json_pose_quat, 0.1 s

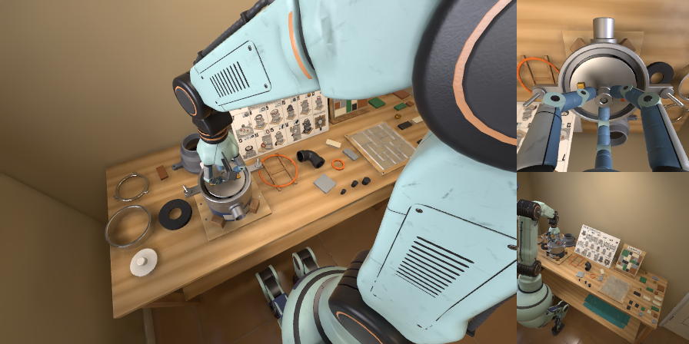R 350 141 185, 0 1 -100, 49 87 1, 25, tips 0 -20 146, 19 10 147, -17 12 147. Base. Camera 42 180 637, 50 -23 -83, -42 -91 0
{"arm": {"position": [0.350, 0.141, 0.185], "rotation": [0.000, -0.254, -0.967, -0.005], "gripper": 0.025, "thumb": [0.000, -0.020, 0.146], "index": [0.019, 0.010, 0.147], "middle": [-0.017, 0.012, 0.147]}, "base": [0.000, 0.000, 0.000]}

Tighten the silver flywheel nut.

{"arm": {"position": [0.350, 0.140, 0.185], "gripper": 0.037, "thumb": [0.000, -0.026, 0.146], "index": [0.024, 0.014, 0.147], "middle": [-0.023, 0.014, 0.146]}}
